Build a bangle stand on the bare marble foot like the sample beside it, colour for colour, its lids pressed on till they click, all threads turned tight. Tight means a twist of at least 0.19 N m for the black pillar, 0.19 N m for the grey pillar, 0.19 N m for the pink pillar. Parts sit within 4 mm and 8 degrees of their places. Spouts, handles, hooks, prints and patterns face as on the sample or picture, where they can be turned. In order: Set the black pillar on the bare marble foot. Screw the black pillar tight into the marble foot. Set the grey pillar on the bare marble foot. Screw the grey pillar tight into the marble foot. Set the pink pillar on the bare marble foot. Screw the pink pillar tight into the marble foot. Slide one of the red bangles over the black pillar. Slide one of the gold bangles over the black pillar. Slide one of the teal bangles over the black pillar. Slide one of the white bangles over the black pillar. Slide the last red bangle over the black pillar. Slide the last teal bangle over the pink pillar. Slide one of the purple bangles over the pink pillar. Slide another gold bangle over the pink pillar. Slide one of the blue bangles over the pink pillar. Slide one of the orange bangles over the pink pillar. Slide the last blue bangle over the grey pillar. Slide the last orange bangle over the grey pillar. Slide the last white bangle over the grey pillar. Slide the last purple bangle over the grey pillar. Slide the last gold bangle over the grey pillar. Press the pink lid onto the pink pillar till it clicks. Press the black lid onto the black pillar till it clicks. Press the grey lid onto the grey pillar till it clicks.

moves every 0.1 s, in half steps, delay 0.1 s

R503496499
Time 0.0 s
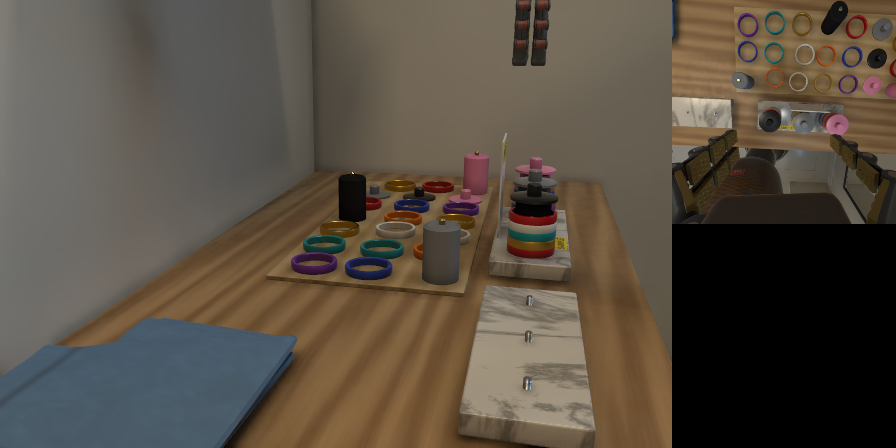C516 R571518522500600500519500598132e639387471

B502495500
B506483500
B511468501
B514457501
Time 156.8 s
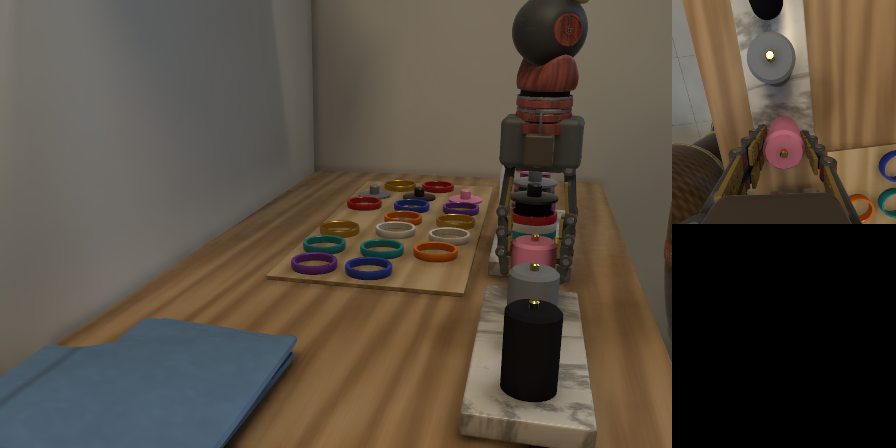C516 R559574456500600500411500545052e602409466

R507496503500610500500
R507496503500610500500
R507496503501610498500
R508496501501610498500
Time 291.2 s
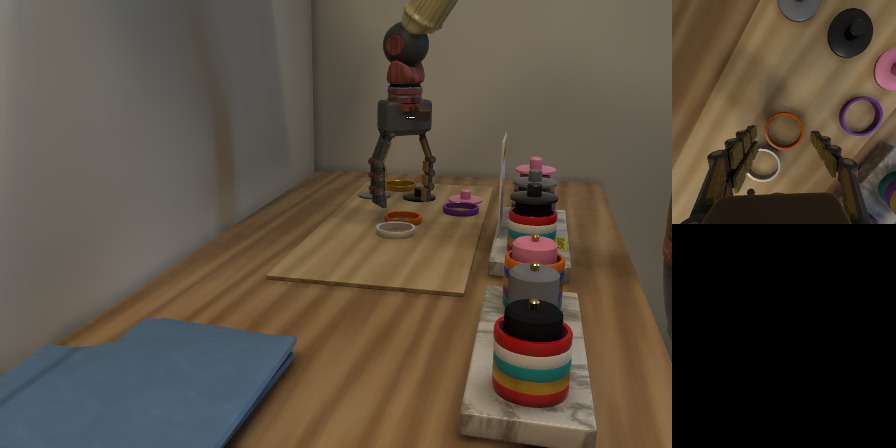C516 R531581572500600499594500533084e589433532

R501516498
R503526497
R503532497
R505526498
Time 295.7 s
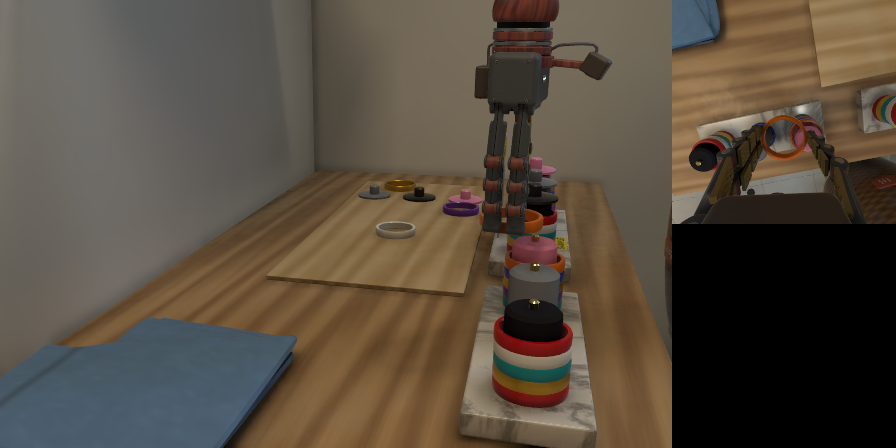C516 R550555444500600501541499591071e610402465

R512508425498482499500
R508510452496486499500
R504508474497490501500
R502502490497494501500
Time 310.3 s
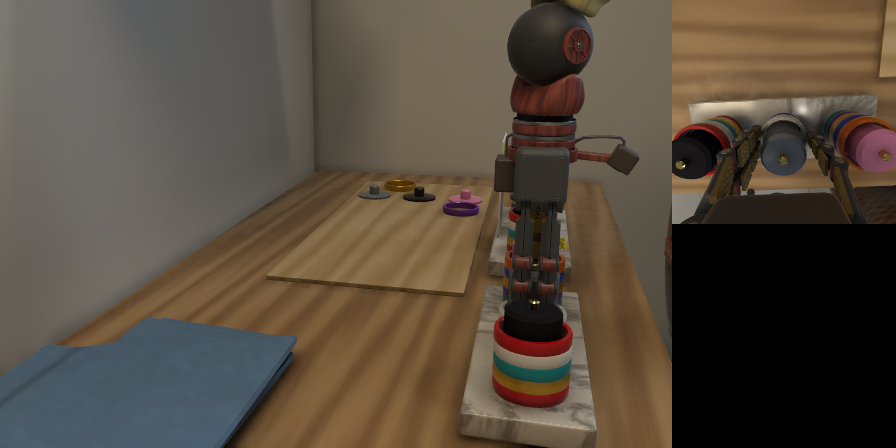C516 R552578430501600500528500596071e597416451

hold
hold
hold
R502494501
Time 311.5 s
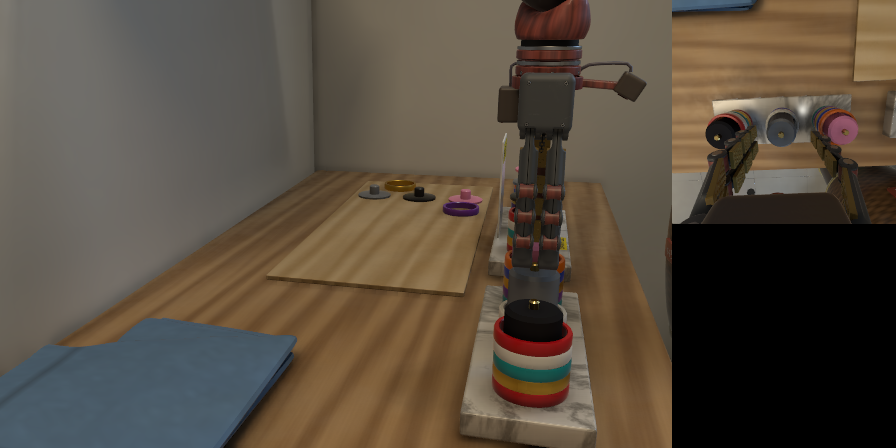C516 R552558432500600500528500596084e608405457

R470484598
R465492617
R466496624
R471498624
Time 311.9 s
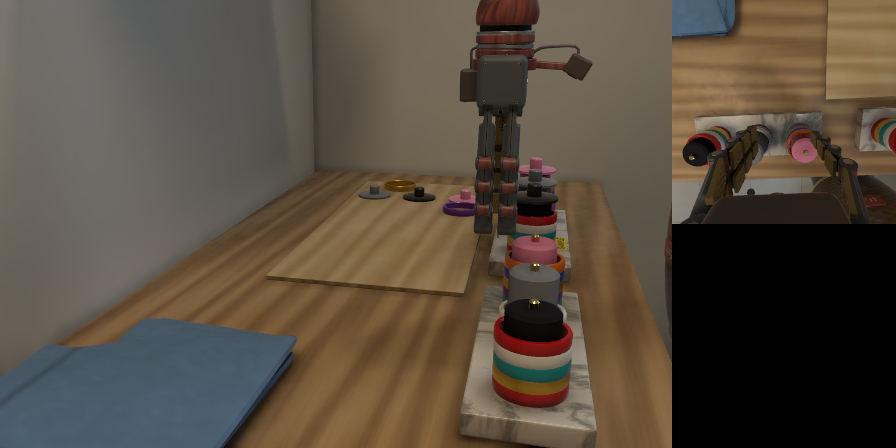C516 R545556453501600499528501596084e607403467

R477500624
R481504626
R485510627
R490514629
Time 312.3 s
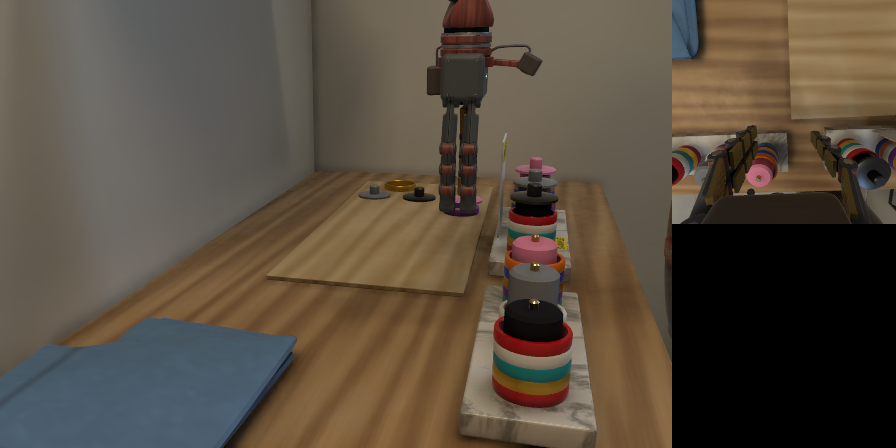C516 R539557479501600499528501596084e603404479

R495516629
R499514629
R506516627
R511514627
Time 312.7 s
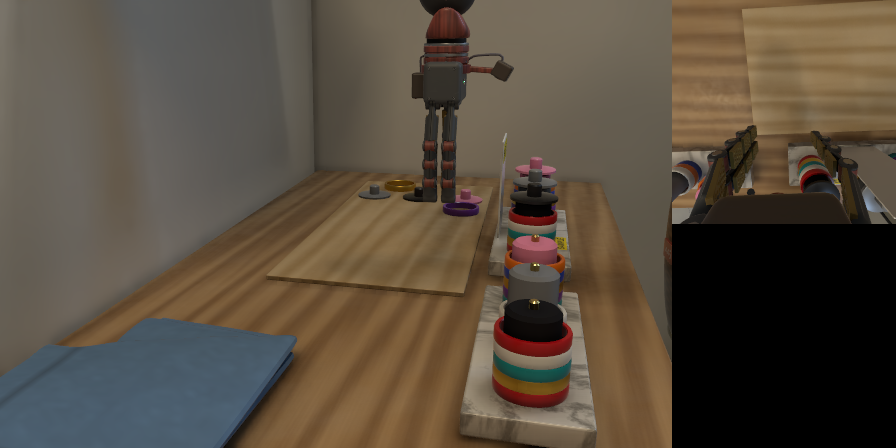C516 R538561506501600498528501596084e600407493

R515516626
R519516628
R524516625
R528516625
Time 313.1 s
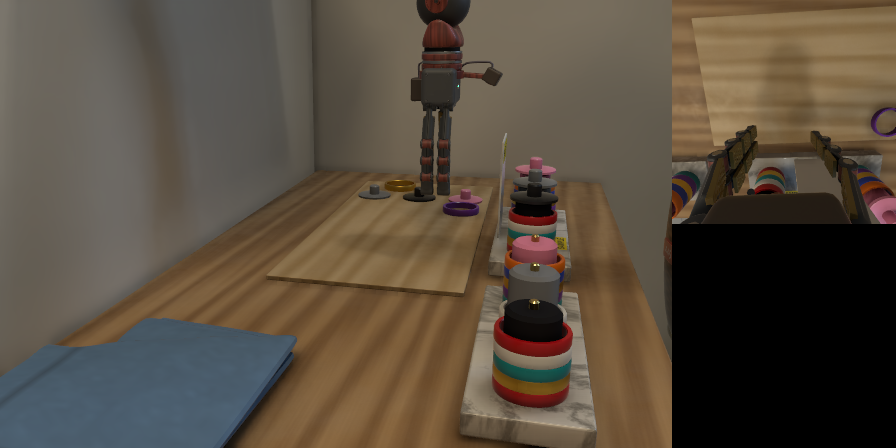C516 R542565533501600498528501596084e599411507

R534516623
R539516620
R544520618
R545524614
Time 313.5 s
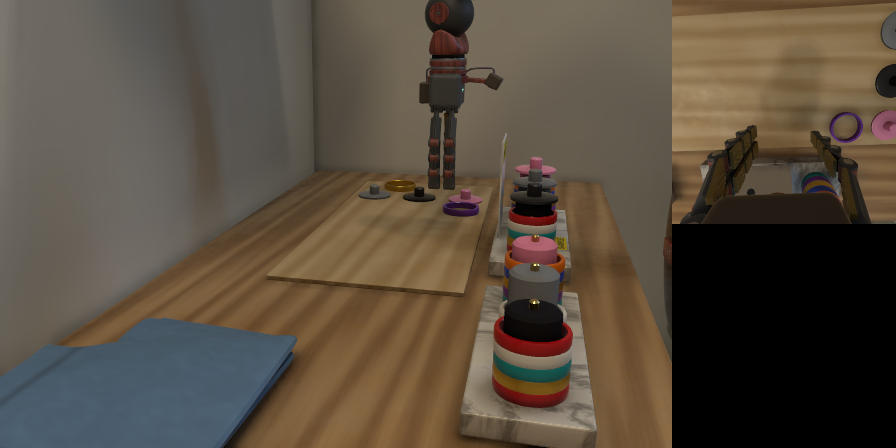C516 R549569560501600498528501596084e601415521

R546534606
R545540595
R538538577
R529532558
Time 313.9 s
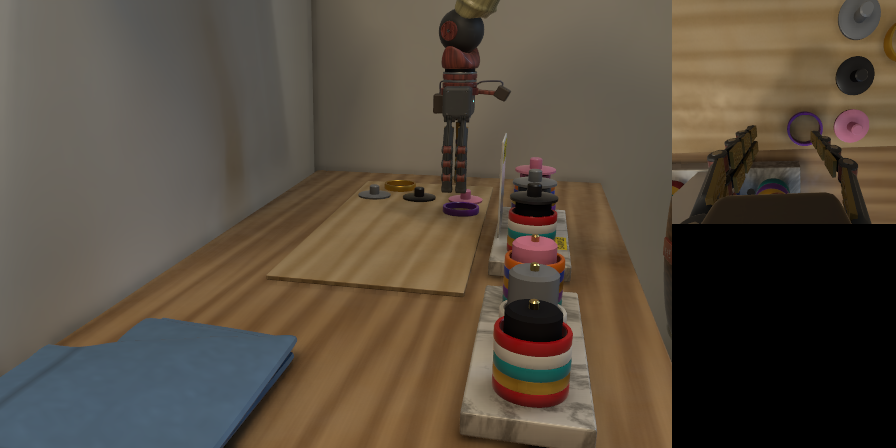C516 R559577583501600498528502596084e604424539

R520522538
R513512522
hold
R502498501
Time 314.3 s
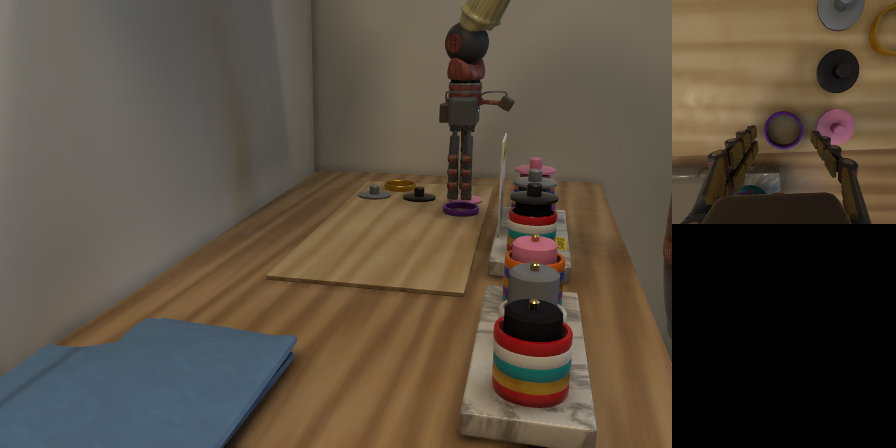C516 R562581589501600499528501596084e605428543

hold
hold
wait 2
R501496496
R502496494
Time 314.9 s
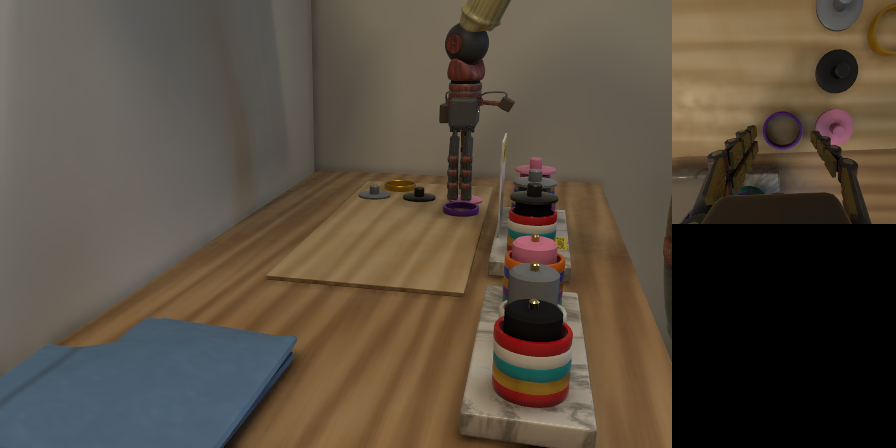C516 R562581590501600499528500596084e605428543

hold
hold
hold
R499504497
R499514497
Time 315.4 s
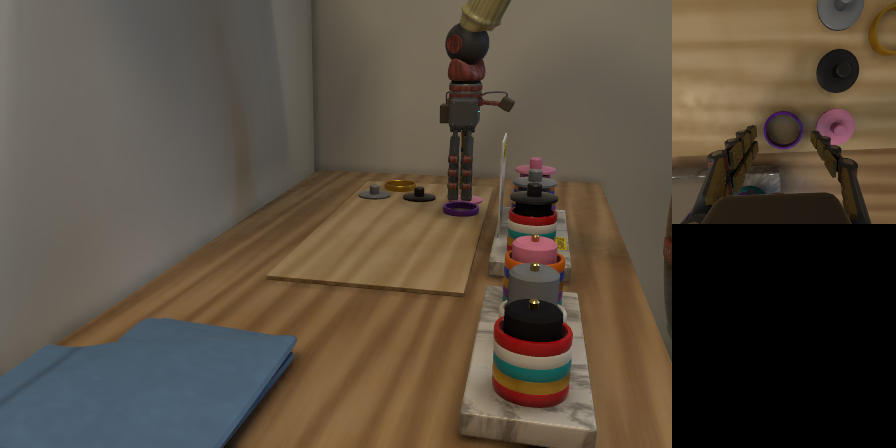C516 R562582589501600499528500596084e604428543

R499526497
R499532497
R501526496
R503514499
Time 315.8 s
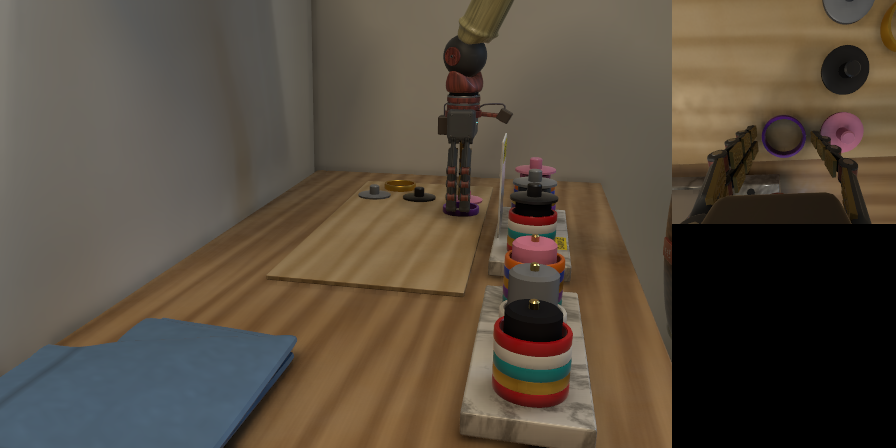C516 R561588589501600499528501596084e602433545

R503504499
hold
hold
R501496498502500501480
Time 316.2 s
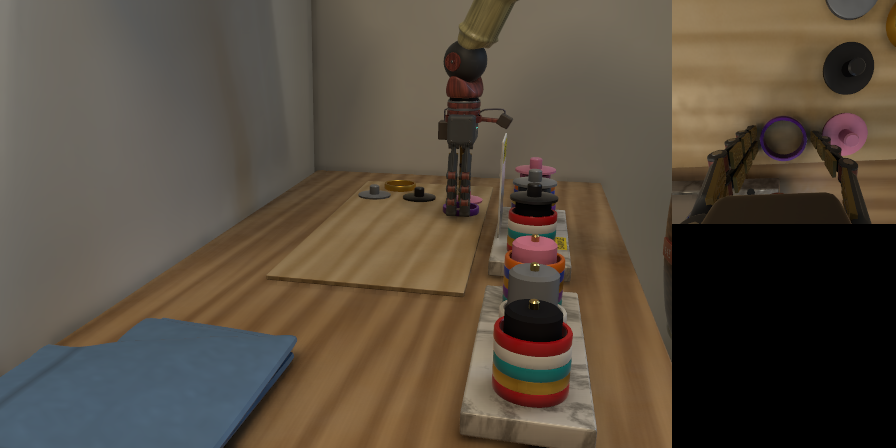C516 R562589589501600499528500596084e602433545

hold
R501496496
hold
hold
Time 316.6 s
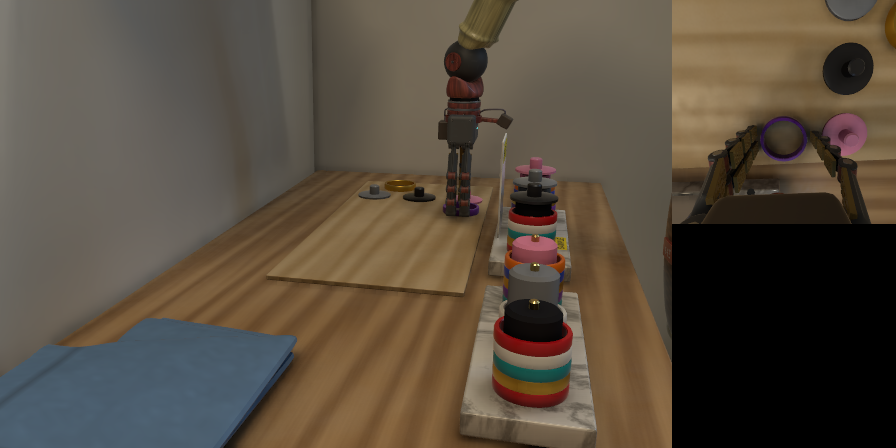C516 R561589589501600500528500596081e602433545

hold
hold
hold
hold
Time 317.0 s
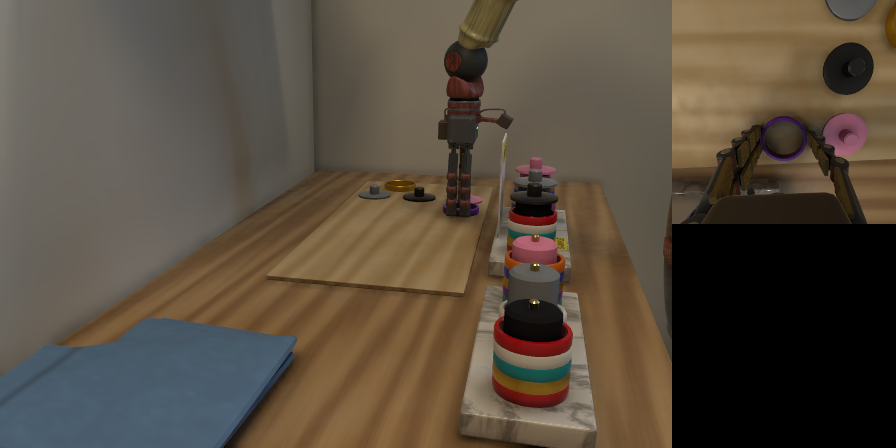C516 R561589589501600500528500596071e602433545

R501496498500500500490
R501494498
R501482498
R500466494
R491446475
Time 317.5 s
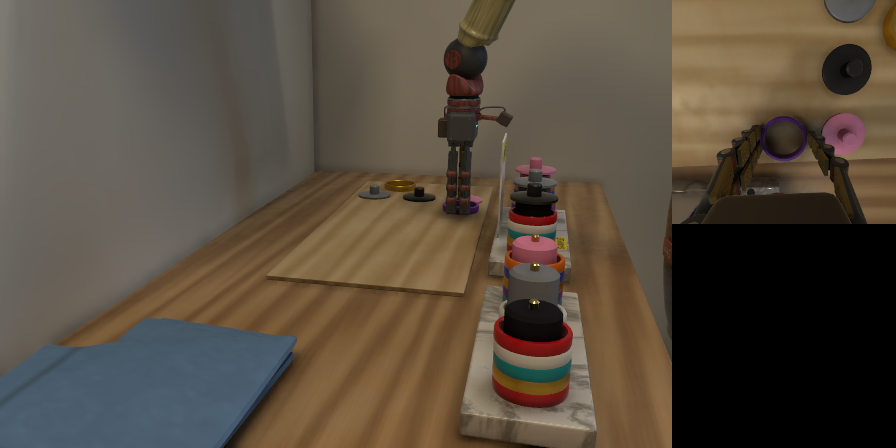C516 R561587589501600500528500596071e602432544

R479434449
R466430422
R459438402498500499500
R455450390
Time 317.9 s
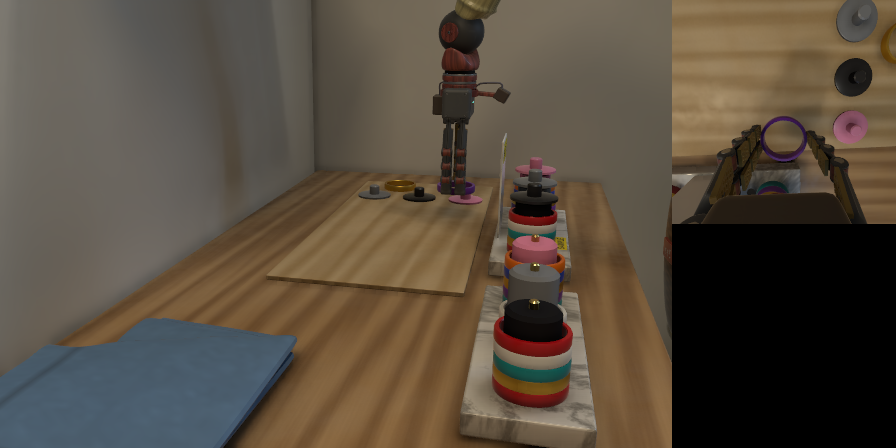C516 R556574577500600501528499596071e603423535

R456464382
R459472379
R463476376
R467478375
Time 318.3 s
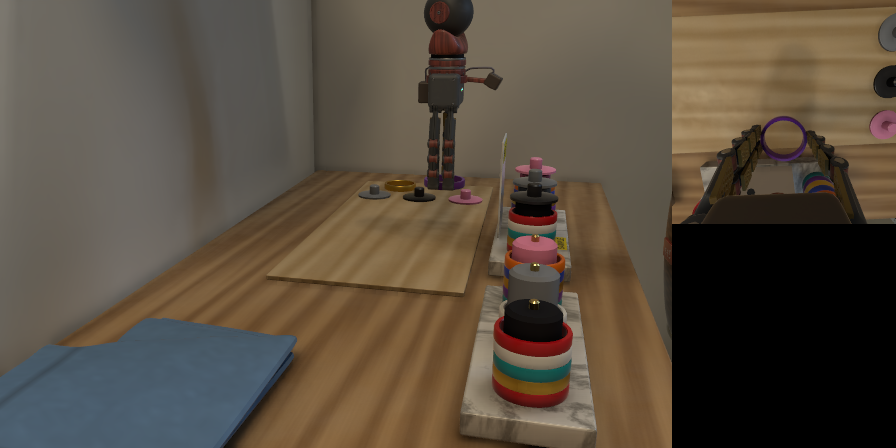C516 R546567552501600501528499596071e601415520

R472478373
R477478373
R481478372
R486478372
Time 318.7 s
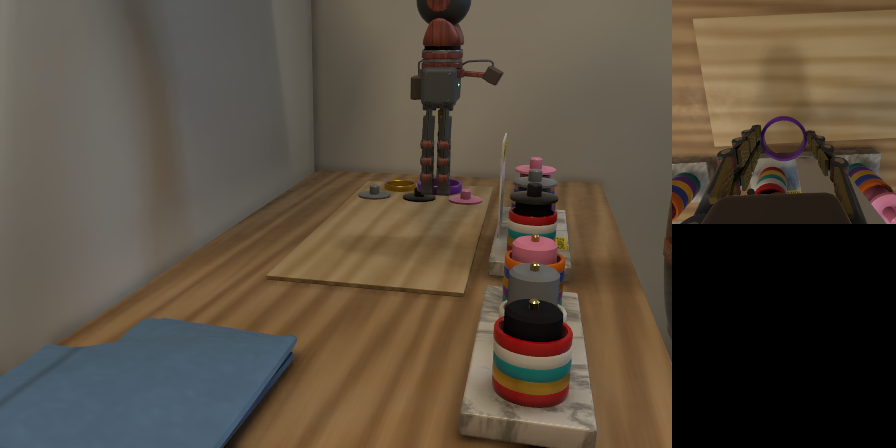C516 R540563525501600501528499596071e600410505

R491480370
R495480371
R503480372
R507478372
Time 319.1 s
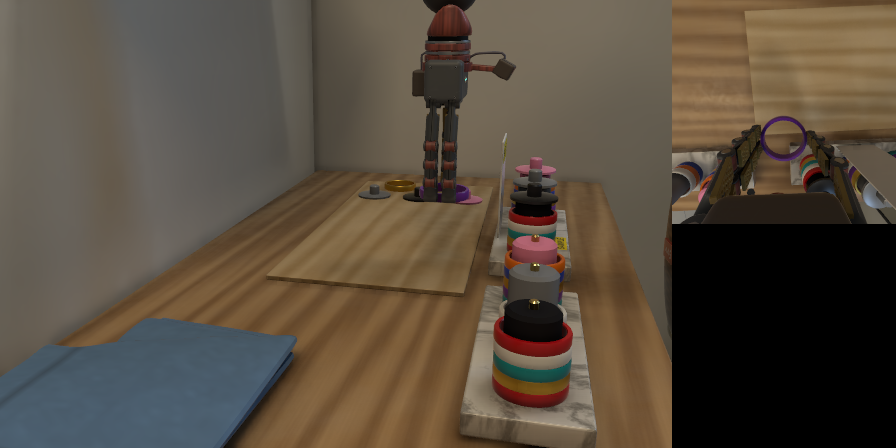C516 R538559498501600501528499596071e601406490

R514478372
R517482374496500500500
R521488375
R527494375
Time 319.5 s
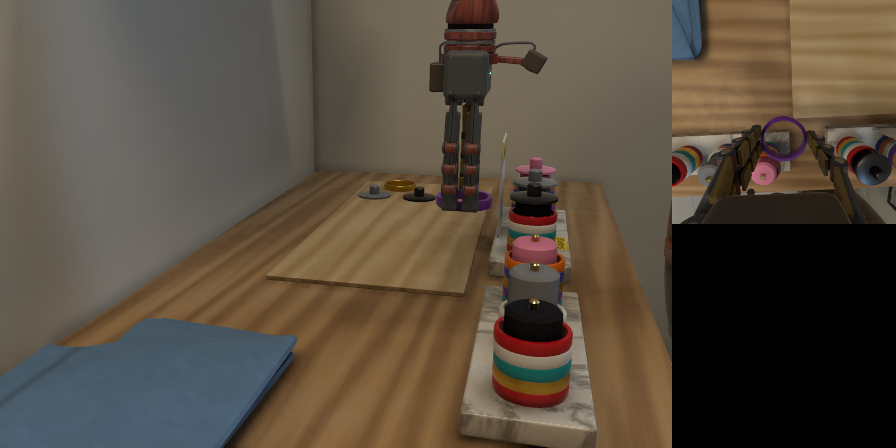C516 R541555470500600501528499596071e605403477

R532496375
R534498380
R535500389
R532506407
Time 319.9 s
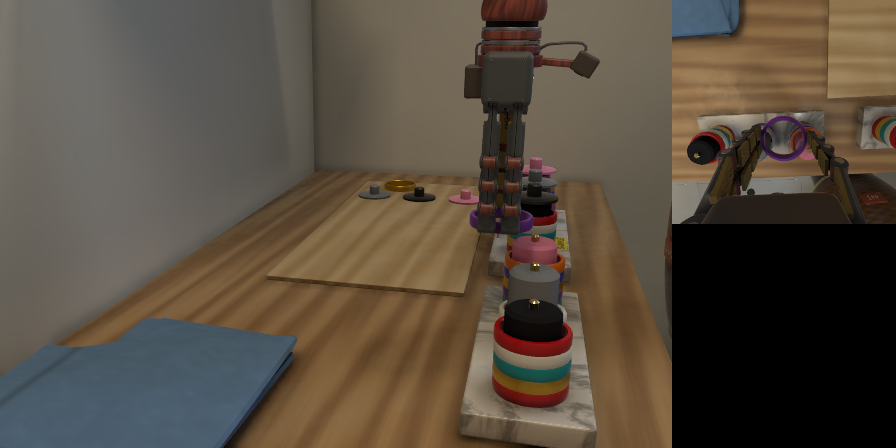C516 R547555444500600501528499596071e608402465

R526512429
R518512453
R512508475
R506504490
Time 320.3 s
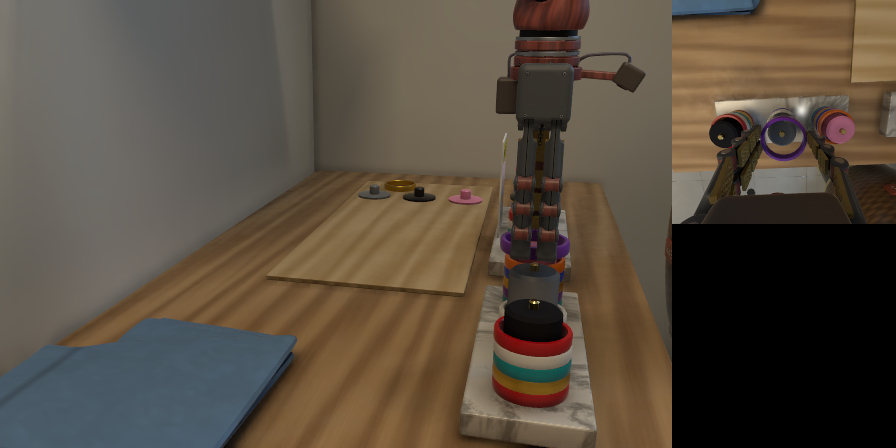C516 R551558430500600500528500596071e609404457

hold
hold
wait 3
R502496505
R504496506
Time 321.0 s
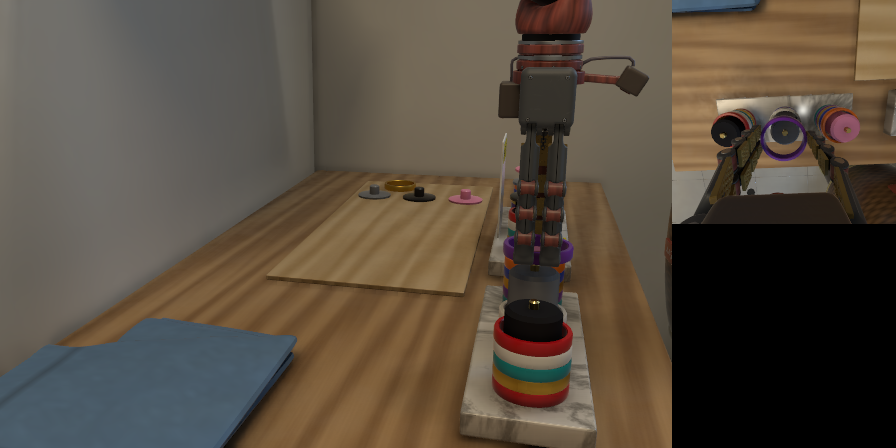C516 R552558429501600500528500596071e609404456

hold
hold
hold
R502512501
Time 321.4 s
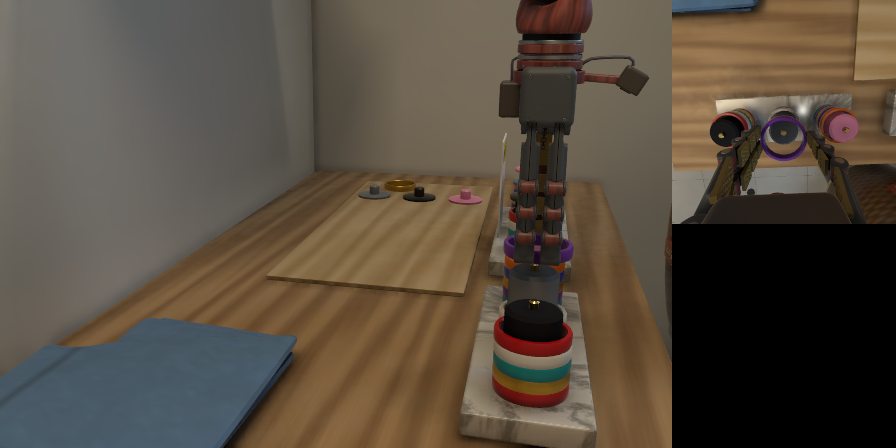C516 R552558430501600500528500596071e609404457

R501528503
R501548503
R499556502
R502550501
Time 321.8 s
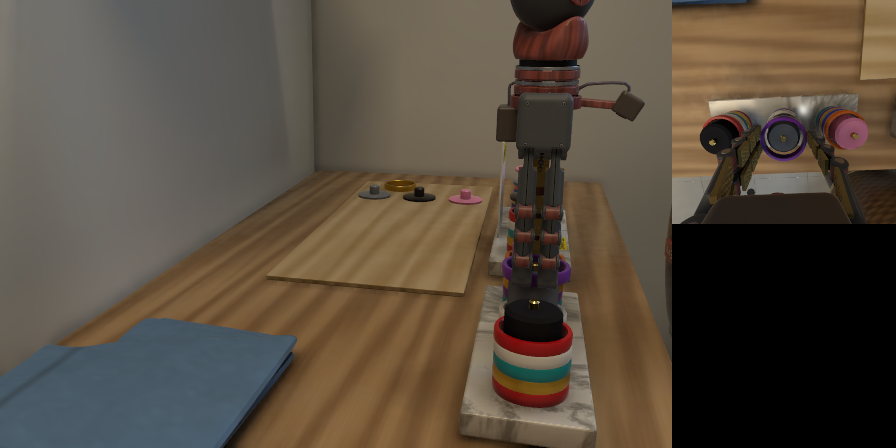C516 R552566430501600500528500596071e605408455

R504534501
R504520501
R504514501
hold
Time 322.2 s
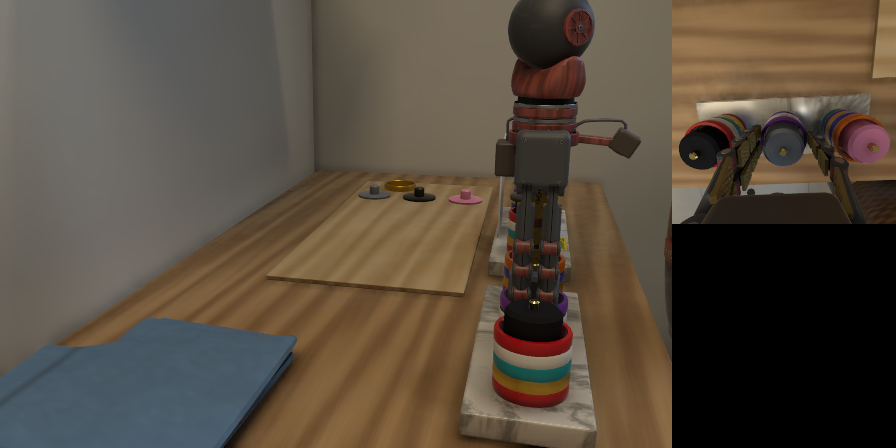C516 R552574430501600500528500596071e600413453

hold
hold
R502500501500500500513
hold
hold
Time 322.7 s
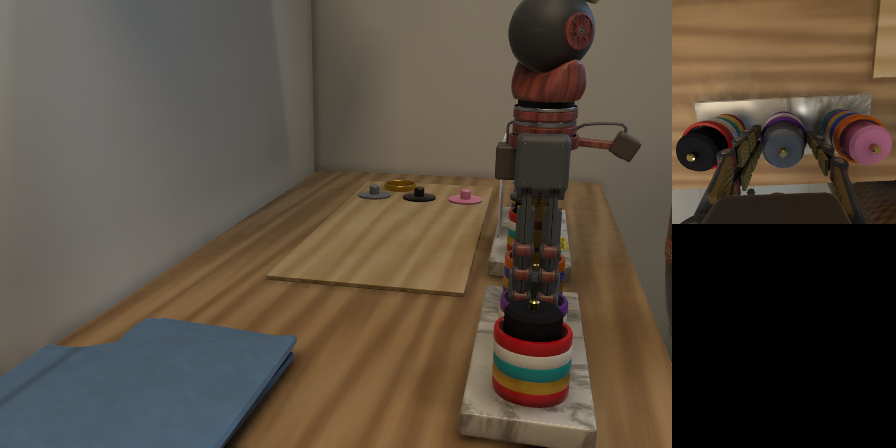C516 R552574430501600500528499596071e599414452

R501500503
hold
hold
R504488501
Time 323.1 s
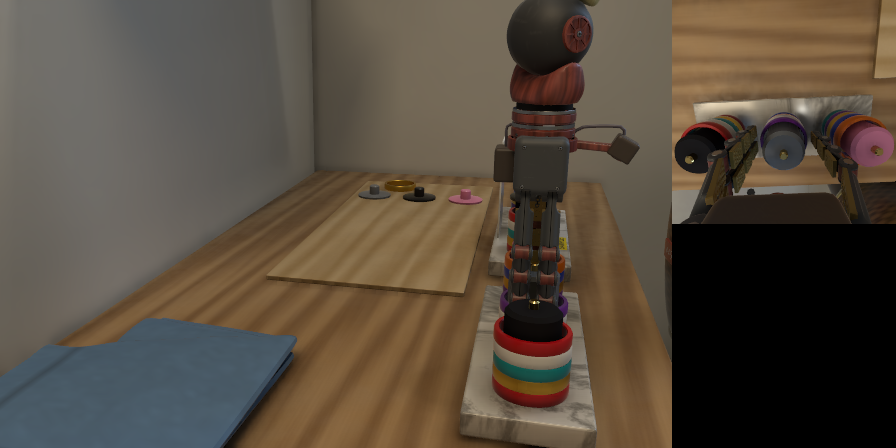C516 R552575430501600500528500596084e599414452

R504474501
R502454501
R502430501
R502424507
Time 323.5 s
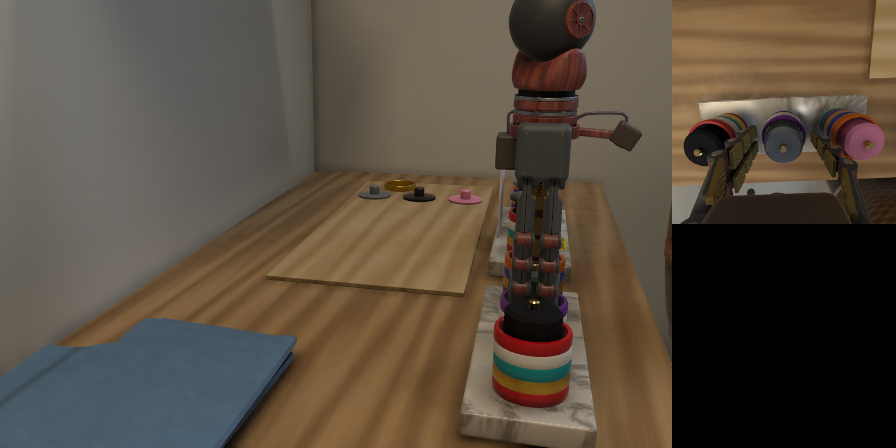C516 R552570430501600500528500596084e602411453

R501434520
R495456545500498500500
R486476580500496500500
R481490609500496500500
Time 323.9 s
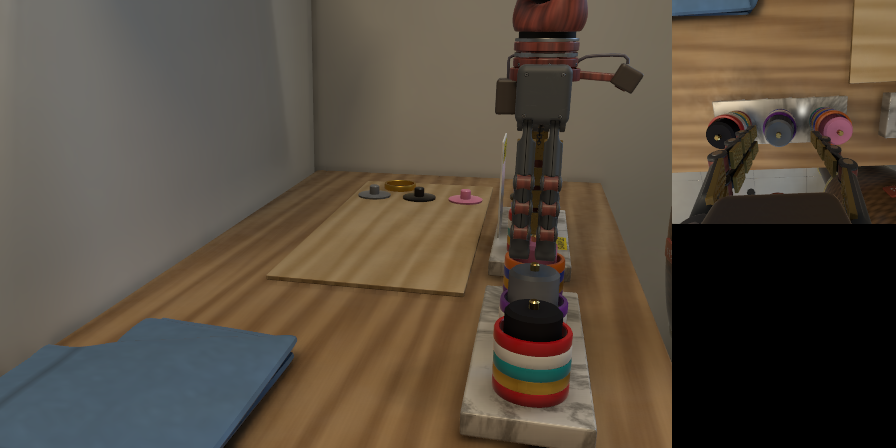C516 R551557434500600500527500596084e609403459

R480494623500496500500
R483496626503496499500
R484498629503494499500
R484502629502494501500
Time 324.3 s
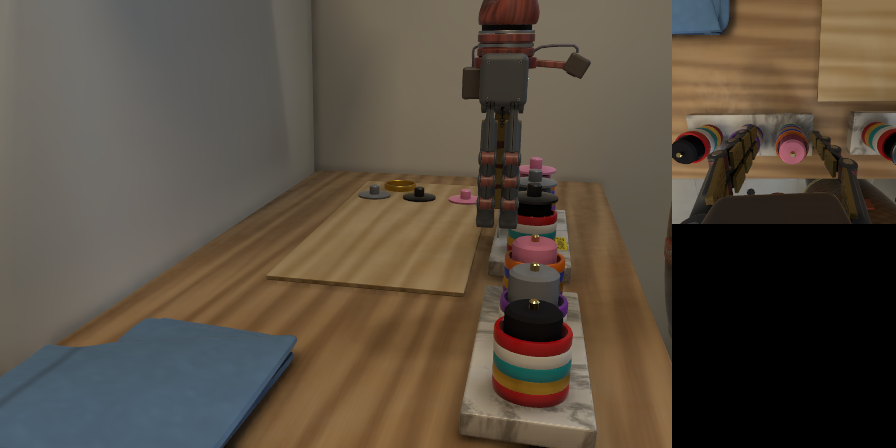C516 R547556459501600499524501597084e608402471

R484504629502496501500
R486508630504496501500
R486514630504496501500
R488516629502496501500
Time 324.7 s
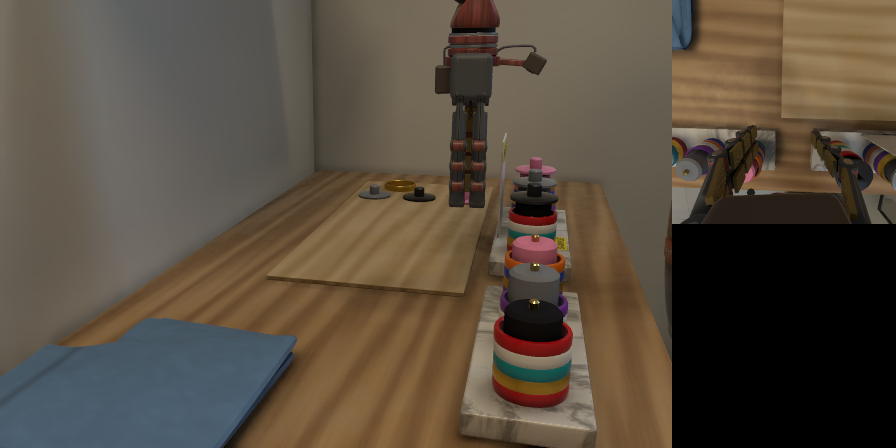C516 R543557486501600499521501598084e605403484

R486516628502494501500
R488516629
R490516629504496500500
R490514629504494501500
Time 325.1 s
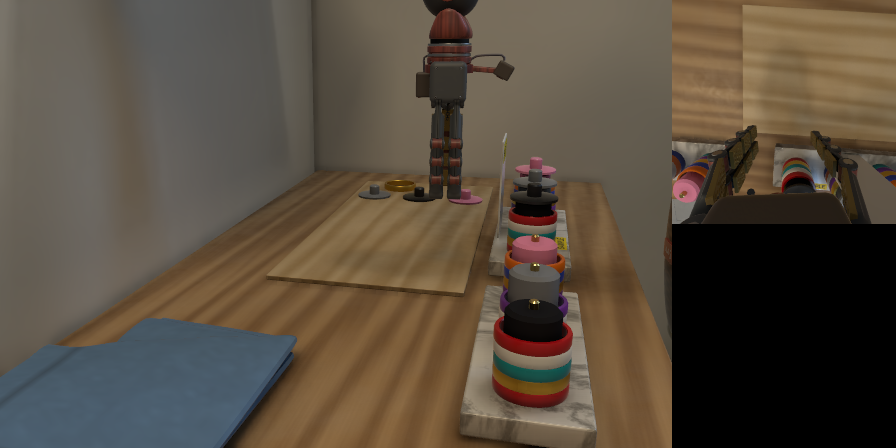C516 R540561513501600498517502598084e601408498

R490516629504494501500
R492516630502496501500
R493516628502496501500
R493514628504496501500
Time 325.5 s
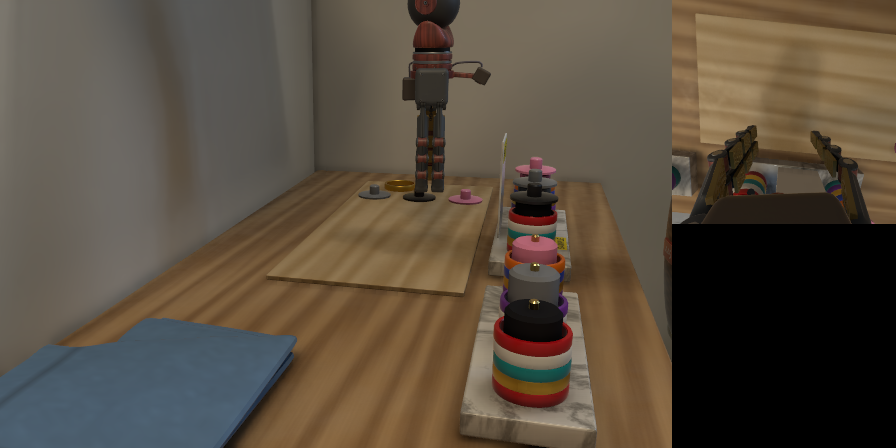C516 R537565544500600498513502599084e597416516

R495514627504496500500
R495514627503494499500
R497516628502494501500
R497516628504496501500
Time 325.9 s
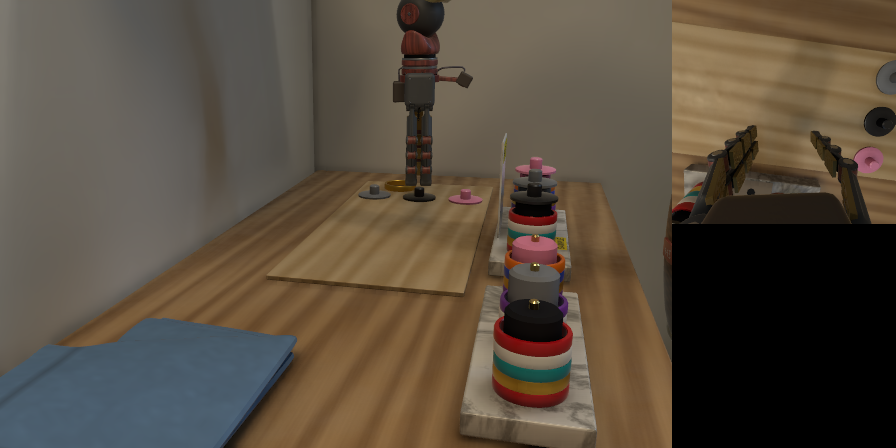C516 R536569568501600498510502600084e595422527

R498516626504496501500
R498514626504494501500
R500514627
R500514627503496499500
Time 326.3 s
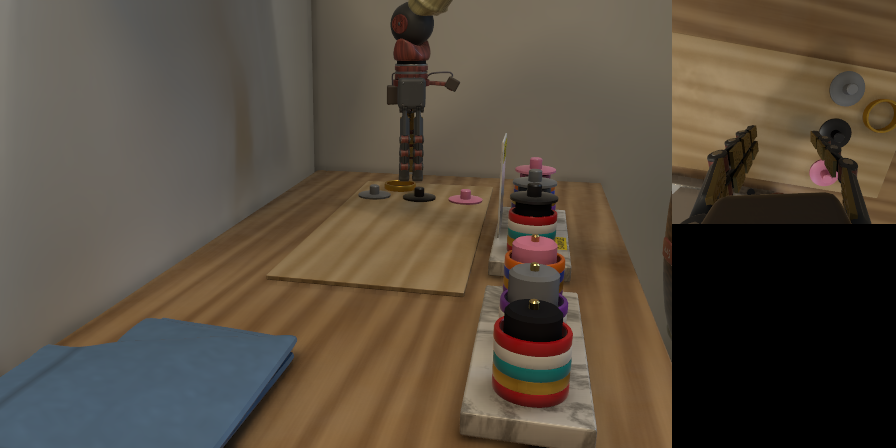C516 R536573595500600499506501600084e594434542

R501514625503494499500
R502516621504494501500
R503516617504496501500
R505514603504496501500
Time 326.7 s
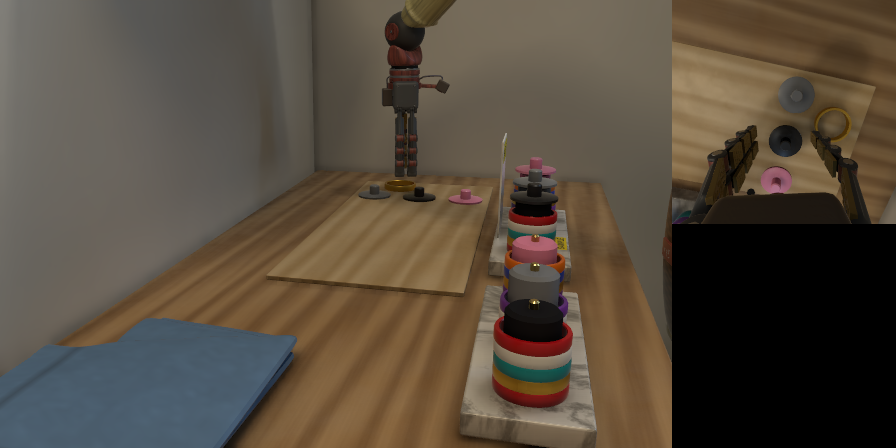C516 R536577623501600499502501600084e594449557

R502514582502496501500
R501512558502496501500
R501510535
R502504516504498501500
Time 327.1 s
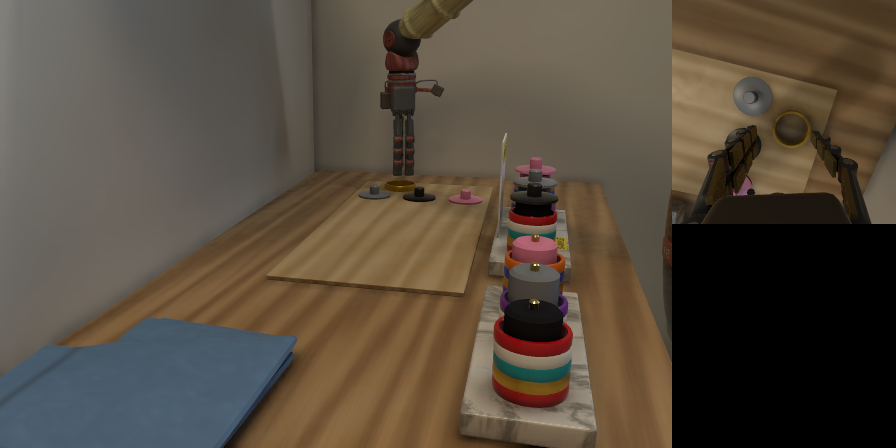C516 R537580642501600498499502600084e595467566

hold
hold
R501496496
hold
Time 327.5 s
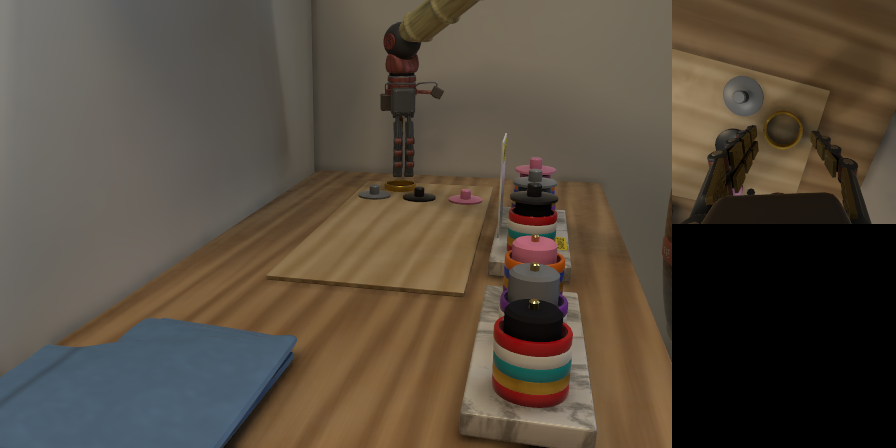C516 R537581644501600500498500600084e595469567

hold
hold
R500494494
hold
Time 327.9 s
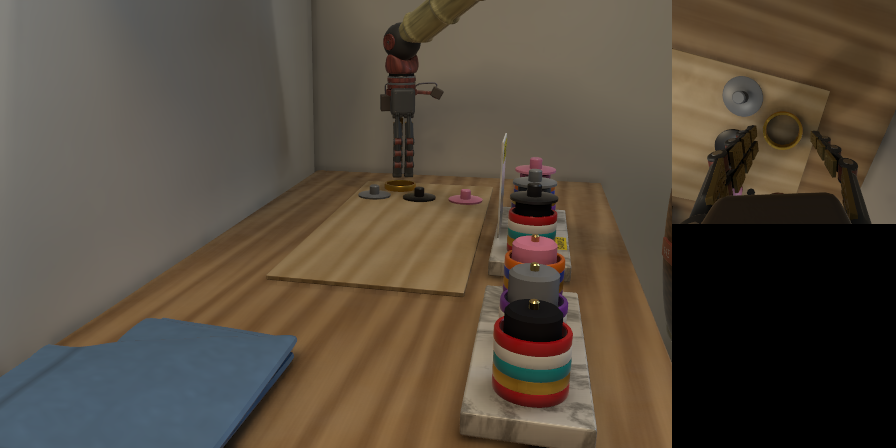C516 R537582644501600500498500600084e595469567

hold
hold
R503504497
R503514497
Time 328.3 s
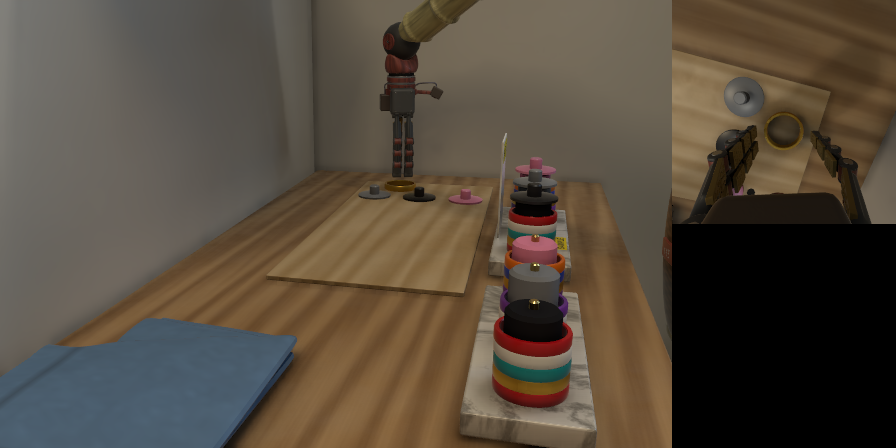C516 R536581644501600500498500600084e595469567

R502526494
R501530496
R501526496
R501514496
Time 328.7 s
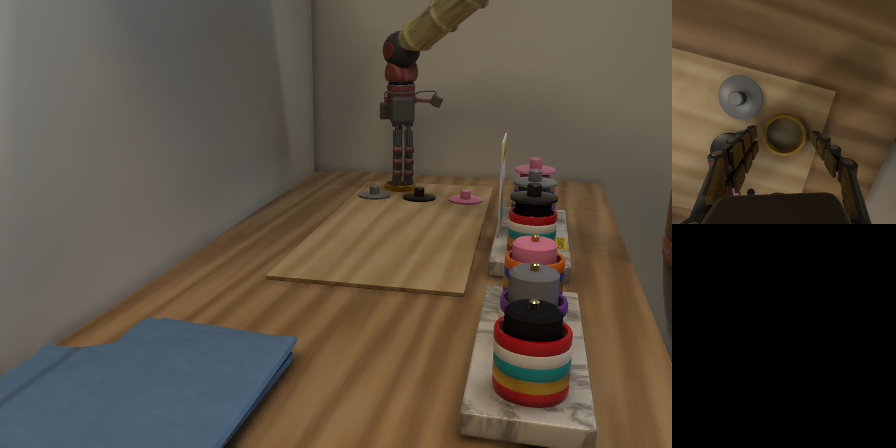C516 R536587644501600500498500600084e595473568

R501502498
hold
hold
hold
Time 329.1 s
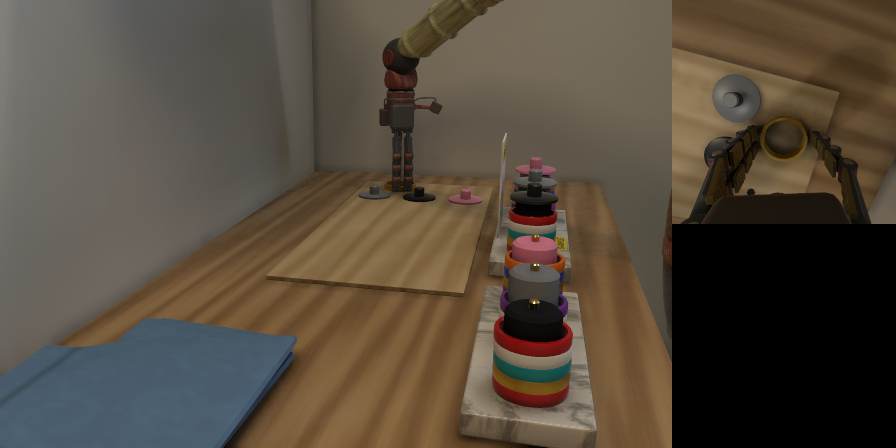C516 R536590644501600500498500600084e594475568

hold
R504496495500500500480
hold
hold
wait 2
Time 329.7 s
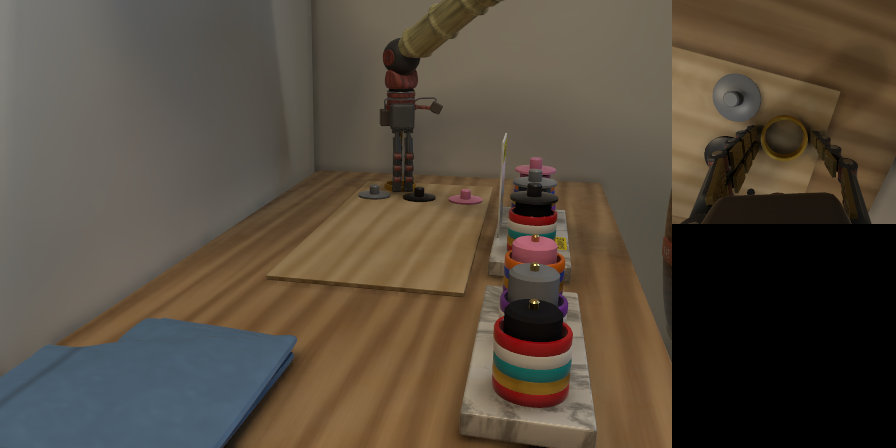C516 R536590644501600500498500600084e594475568

hold
hold
hold
hold
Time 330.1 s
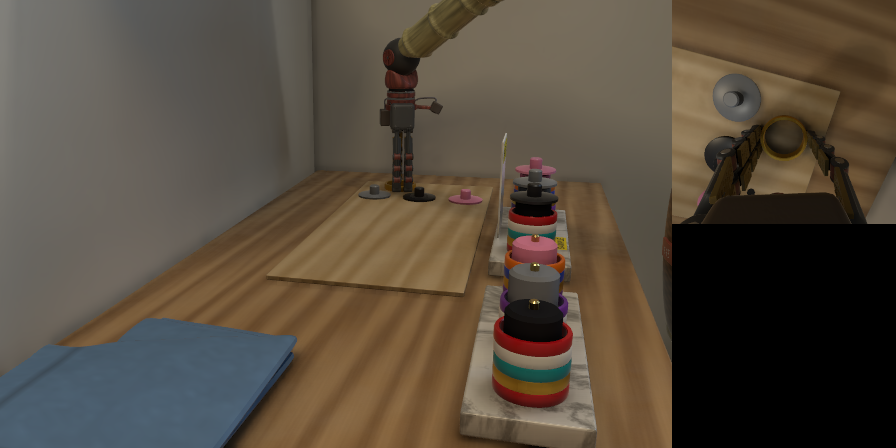C516 R536590644501600500498500600071e594475568

R501494496500500500491
R501492496
R501480498
R503466497
